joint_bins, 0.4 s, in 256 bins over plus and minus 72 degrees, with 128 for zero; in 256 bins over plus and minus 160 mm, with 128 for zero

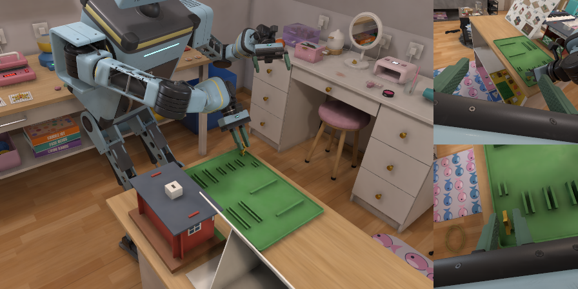R joints 110 -7 -108 92 -134 93 121, 494 71 811, 62 -17 -77, -27 -96 0, 23. L joints 19 49 31 131 -82 62 -32, 443 320 1022, 65 -69 -31, -75 -66 -9, 110. Torso joints 388. Base. Camera 1041 -848 1551, -48 66 -57, 79 61 4

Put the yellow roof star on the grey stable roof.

127 128 128 127 128 128 128 0 128 128 128 128 128 128 128 255 128 128 128 128
